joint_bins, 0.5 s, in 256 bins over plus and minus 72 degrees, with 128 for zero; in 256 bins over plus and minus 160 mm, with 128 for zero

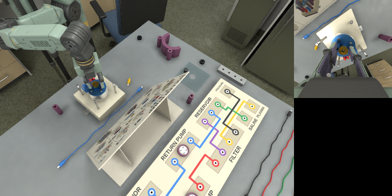R joints 73 109 -71 91 -70 107 -126, 682 -206 139, 0 1 -100, -50 -86 0, 35. Torso joints 602. Base. Camera 1098 -389 783, -29 37 -88, 75 66 3

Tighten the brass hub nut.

127 125 132 128 125 131 77 74 127 128 128 128
